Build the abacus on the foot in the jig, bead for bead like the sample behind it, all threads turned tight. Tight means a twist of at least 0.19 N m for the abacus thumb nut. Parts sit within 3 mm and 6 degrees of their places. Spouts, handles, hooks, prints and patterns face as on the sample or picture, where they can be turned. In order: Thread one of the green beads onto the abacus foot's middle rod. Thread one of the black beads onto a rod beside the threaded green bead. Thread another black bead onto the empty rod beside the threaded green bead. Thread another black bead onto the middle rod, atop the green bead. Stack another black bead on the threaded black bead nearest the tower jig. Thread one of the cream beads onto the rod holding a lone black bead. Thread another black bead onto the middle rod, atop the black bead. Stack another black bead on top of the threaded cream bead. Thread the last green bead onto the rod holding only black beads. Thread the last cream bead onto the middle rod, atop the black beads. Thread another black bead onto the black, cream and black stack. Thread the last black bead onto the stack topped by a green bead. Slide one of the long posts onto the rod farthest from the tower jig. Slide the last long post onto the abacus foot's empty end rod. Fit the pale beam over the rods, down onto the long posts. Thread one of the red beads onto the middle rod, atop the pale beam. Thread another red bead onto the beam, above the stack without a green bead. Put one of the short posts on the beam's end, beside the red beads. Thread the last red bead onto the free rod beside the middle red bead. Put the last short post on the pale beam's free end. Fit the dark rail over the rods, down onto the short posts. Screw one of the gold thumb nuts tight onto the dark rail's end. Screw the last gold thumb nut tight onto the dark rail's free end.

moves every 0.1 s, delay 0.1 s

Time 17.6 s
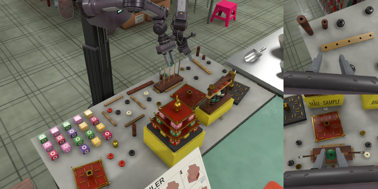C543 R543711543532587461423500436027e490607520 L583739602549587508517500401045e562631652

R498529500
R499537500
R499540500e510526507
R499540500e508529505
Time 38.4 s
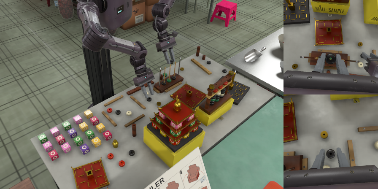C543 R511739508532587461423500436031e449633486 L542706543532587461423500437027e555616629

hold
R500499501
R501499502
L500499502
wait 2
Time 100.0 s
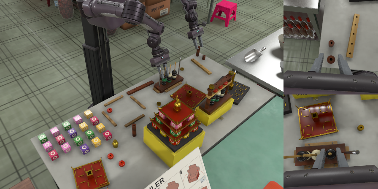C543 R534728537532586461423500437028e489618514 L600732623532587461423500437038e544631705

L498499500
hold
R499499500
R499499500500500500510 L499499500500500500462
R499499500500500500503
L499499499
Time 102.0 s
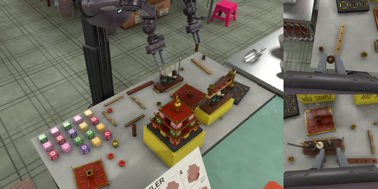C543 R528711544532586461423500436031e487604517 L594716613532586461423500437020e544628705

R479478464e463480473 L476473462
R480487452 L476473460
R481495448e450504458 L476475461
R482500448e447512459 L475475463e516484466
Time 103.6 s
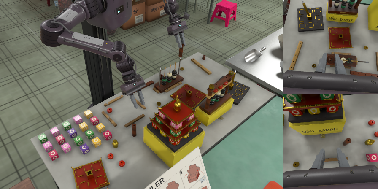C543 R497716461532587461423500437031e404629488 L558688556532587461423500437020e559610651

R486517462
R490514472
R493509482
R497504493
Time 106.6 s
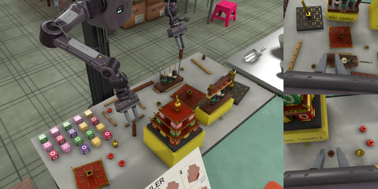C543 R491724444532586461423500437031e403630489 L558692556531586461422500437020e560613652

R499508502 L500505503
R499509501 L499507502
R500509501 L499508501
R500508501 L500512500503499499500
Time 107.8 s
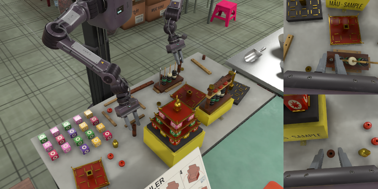C543 R491732444532587461423500437038e406631488 L558719556532587461422500437020e561627647

L499514501
L499506501
hold
L500499502
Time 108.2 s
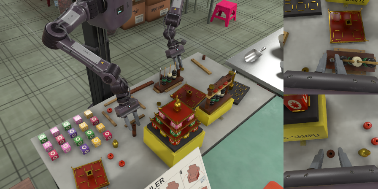C543 R491732444532587461423500437038e406631488 L558726556532587461422500437020e561631646

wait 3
R500499501500500500462 L500499501500500500510
L500499501500500500506
hold
hold
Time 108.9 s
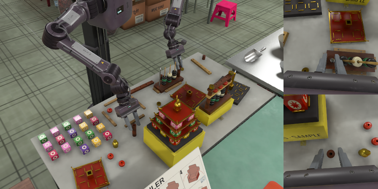C543 R491732444532587461423500437038e406631488 L558726556532587461422500437020e561631646

L499499502
hold
hold
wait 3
R500488503 L497488504
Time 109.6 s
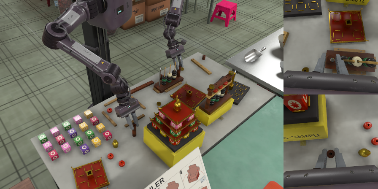C543 R491732444532587462423500437020e406631488 L558726556532587461422500437026e561631646

R501476507 L494477509
R505468519 L490471521501501501500e501480515
R511465530 L489472533503502503500e501480524
R514466537 L501483542507502505500e499485534
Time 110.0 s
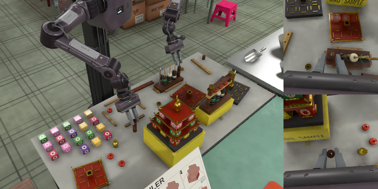C543 R493724448532587462423500436020e403631489 L556718560531587462422500437026e562625650

R516471541 L517498545509503507500e498493536
R517474542 L531511539511504508500
R519475542 L540520530511504509500
R518477542 L543526522511504508500
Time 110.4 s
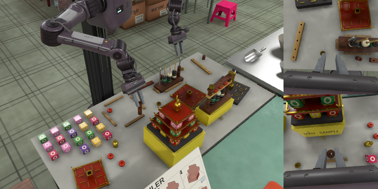C543 R499710465532586461423500437020e405628488 L562716578521594472419500441026e561621665

R517476542 L543528517511504507500
R517477544 L543529513511504507500
R517478544 L542529511511504507500
R518479545 L540527510510504506500
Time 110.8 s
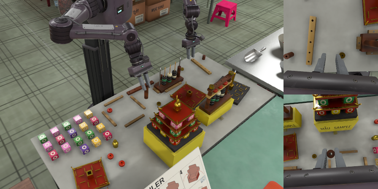C543 R506702481532586461423500437020e417624485 L579726585509598485416500446026e562625659

R518479546e552469504 L537524510508503504500
R518480546e554457512 L529518508505501502500
R518481546500501500500e553453520 L519511507
R518484547e552454528 L509504505
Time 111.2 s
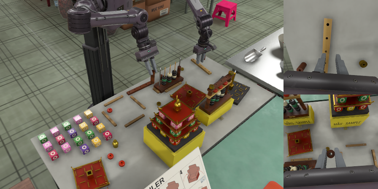C543 R515693500532586461423500436020e438611487 L596738588500600499413499450026e561632644

R518487547e549455535 L502500503500500499500
R516492544e543465536
R514497539e537476534
R510502529e527485528
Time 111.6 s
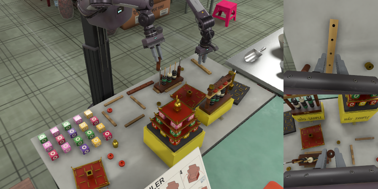C543 R524686522531586461422500437020e459592501 L599740590500600500413500450026e561633643

R506504519e519493519
R502505510
R500504503
R499503500
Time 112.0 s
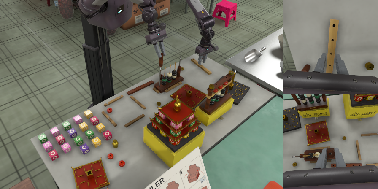C543 R527688531531587461422500437020e468587510 L600740590500600500413500450026e561633643

L499499500
hold
hold
hold
hold
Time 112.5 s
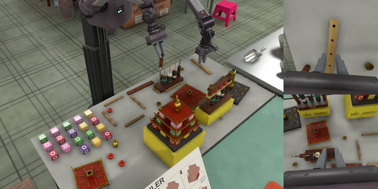C543 R527689531531587461422500437020e469588510 L600740590500600500413500450026e561633643

R498500500 L498499500
R497500500
L498499500
hold
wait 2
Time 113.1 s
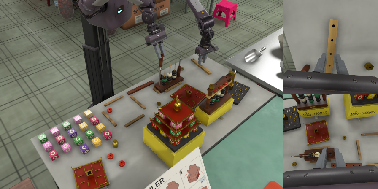C543 R527689531531587461422500437020e469588510 L599740590500600500413500450026e561633643

R499501500
R499503500
R499504500
R499504500
R498503500
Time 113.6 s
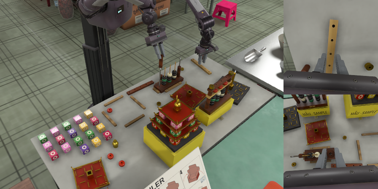C543 R527690531531587461422500437020e469589509 L599740590500600500413500450026e561633643

R498503500
hold
hold
hold
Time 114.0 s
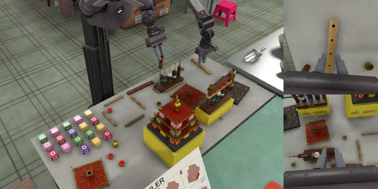C543 R527692531531587461422500437020e470590509 L599740590500600500413500450026e561633643

R497501500500499497500 L499500501500500500514
R495503500500498495500 L499502501
R495505500500498496500 L498504500
R497505501 L498505500
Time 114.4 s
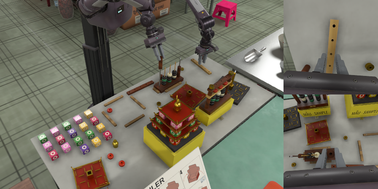C543 R526692531534586462423502436020e469590508 L600741590500600500413500450026e561633643

R499506500 L498507501
R499508500 L499509501
R501512500500501503500 L499511501
R502518500500502505500 L499510500
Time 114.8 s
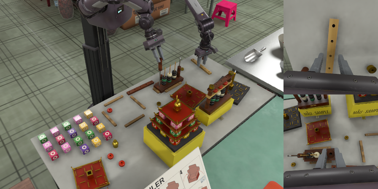C543 R526696531537585462424504435020e470592508 L599745590500600500413500450040e560636641

R502527501500502504500 L498506500
R500534501e520520505
R499537500
R499536501e514531497
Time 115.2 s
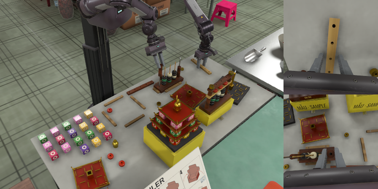C543 R527707531531587461422500437020e478598510 L599748590500600500413500450040e560638640

R499534501e510536493
R498530500
R498522500
R499513501e502516497
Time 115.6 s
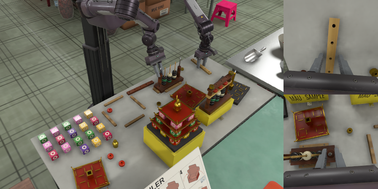C543 R527722531531587461422500437020e483611509 L599748590500600500413500450040e560638641

R499506501
hold
hold
hold
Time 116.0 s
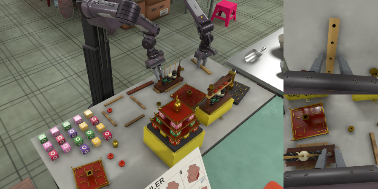C543 R527726531531587461422500437020e483616508 L599748590500600500413500450040e560637641

R499499500500500500510 L499500501500500500461
R499499500500500500506
hold
hold
hold
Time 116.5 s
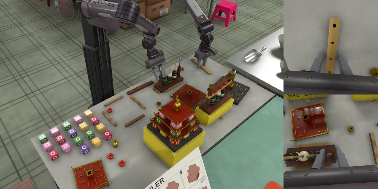C543 R527726531531587461422500437030e483615508 L599748590500600500413500450040e560638641

hold
hold
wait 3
R496489503 L497487499500499500500
R493477507 L495474498500497500500
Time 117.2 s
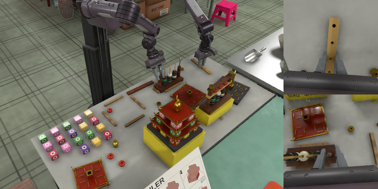C543 R527726531531587461422500437026e483615508 L599748590500600500413500450021e560638641

R486470516 L492466496500491500500
R480468522 L488465493500485500500
R482469516e499471512 L486468490500482500500e500485499
R488470503e490467507 L485472490500481500500
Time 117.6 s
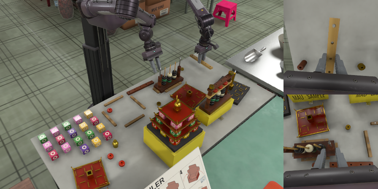C543 R522715537532587462422500437026e482609509 L597735587500600500421500439021e561631645

R495469482e472473488 L483475488500481500500
R499469465 L482476487501481501500
R500472454500500500500 L481476485501481501500
R500477451 L480477485500481500500
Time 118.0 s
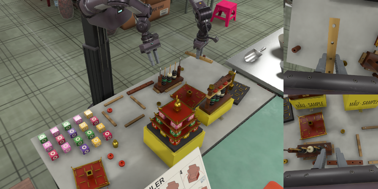C543 R519703534532587461422500437026e471596506 L591725584500600500439500421021e561626645

R499481450e449506472 L480479486500482500500e498489492
R498483450 L480480487500482500500e497486490
R497486449 L479480486500481500500e496485487
R495489448e456517484 L479481485500481500500e495483485
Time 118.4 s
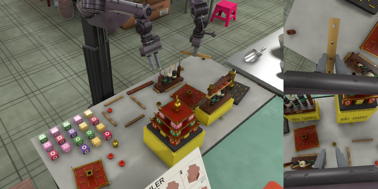C543 R519692509531587462422500437026e448597494 L582714576500600500466500406021e560621643

R493493448e458527484 L478483484500481500500e494484484
R491495447e462529488 L478484484500481500500e494486484
R489498448e466527492 L478485484500481500500e493487484
R488500449e470527495 L477486484500481500500e492488483
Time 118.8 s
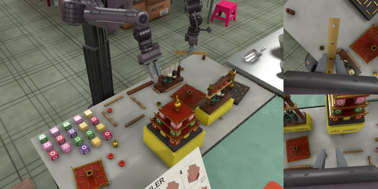C543 R517689485532587462422500437026e429607487 L573707569500600500495500400021e558614638

R486503450e474526497 L477487484500481500500e492489483
R484506451e478521499 L477488484500482501500e492493482
R482509452 L476491483499482501500e491493482
R481511454 L475494483500481500500e491496481
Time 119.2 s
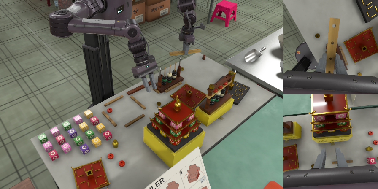C543 R510691463531587462422500437026e416618486 L562701561500600500523500403021e555609631

R480514455e488514501 L475496483500481500500e491499479
R478517456 L475498482500481500500e489498478
R477521458 L474503482500483500500e488501477
R478522460 L473505482500485500500
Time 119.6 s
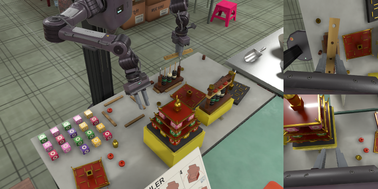C543 R502698442531587462422500437026e408624487 L552700552500600500550500413021e551607623

R477525462 L477506485499490500500
R477528464 L484505490
R477531467 L491503496500499500500
R478532469 L497500500
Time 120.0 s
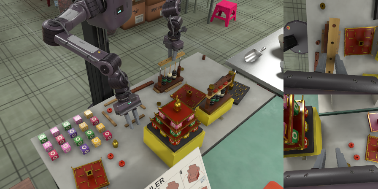C543 R492710424532587462422500437026e407627487 L542702545500600500563500422021e547609616

R479535470e517511495 Le498502496
R480537473
R483538477
R487533481
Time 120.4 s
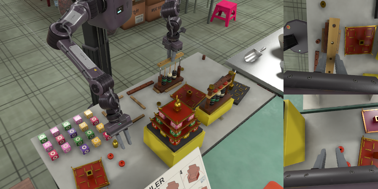C543 R482726410531587462422500437026e413631486 L541703545500600500563500422021e547610616

R491526488
R494518493
R497508498
R499501501
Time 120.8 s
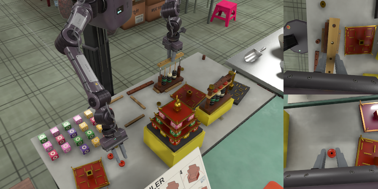C543 R478739402532587462423500437026e421637485 L541703545500600500563500422021e547610616

hold
hold
hold
hold
R500498503 L500499502
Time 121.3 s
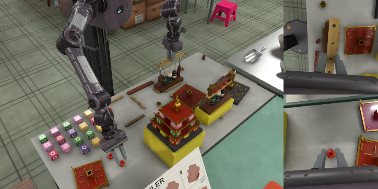C543 R478739402532587461422500437026e421637485 L541703545500600500563500422021e547610616

L501499503
hold
L500500502
hold
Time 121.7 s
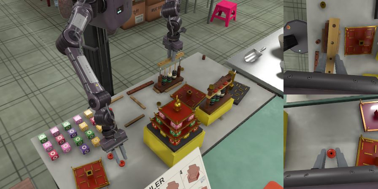C543 R478739403532587461422500437026e421637485 L542703545500600500563500422021e547610616

hold
L499503502
R500498502 L499507503
L499508503
L499506502
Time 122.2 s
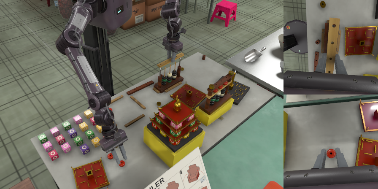C543 R478739403532587461422500437026e421637485 L542704545500600500563500422021e547611616

L499504501
L499503501
L500503501
L500502502
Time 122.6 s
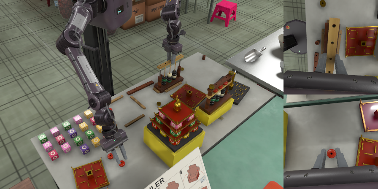C543 R478739403532587461422500437026e421637485 L541707545500600500563500422021e548612615

L499501502
hold
hold
hold
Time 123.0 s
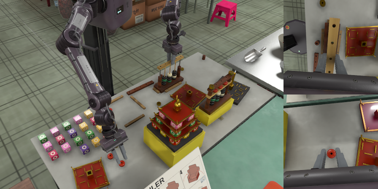C543 R478739403532587461422500437026e421637485 L541708545500600500563500422021e548613615

R499500502500500500520 L500501501502500500500
R499502502 L500502500505500500500
R500504501 L499504500
R500505501 L499505501
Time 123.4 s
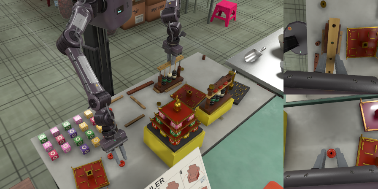C543 R478740403532587461422500437029e422637485 L541709545500600505563504422021e546613612

R500506502 L500506502
R500508502 L500506502
R500510502 L499510502497500500500
R500510502 L499515503495500500500
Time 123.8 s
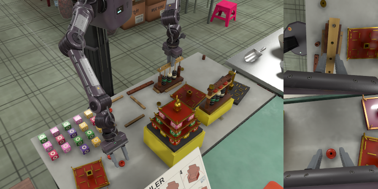C543 R478744403532587462422500437046e424640485 L542711545500600505563504422021e545615611

R499506502 L500520503496500500500
L500522502
L500518502e496509492
L499511501
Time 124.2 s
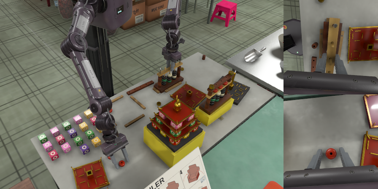C543 R478747403532587461422500437046e425642485 L541720545500600500563500422021e548620613

L499505502
hold
L500499502
hold
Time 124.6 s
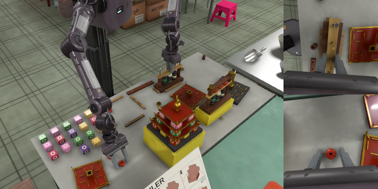C543 R478747403532587461422500437046e425642485 L541723545500600500563500422021e548621612

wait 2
R500498502500500500460 L499499501500500500511
R500498502500500500460
R500498501499500500460 L500499502
hold
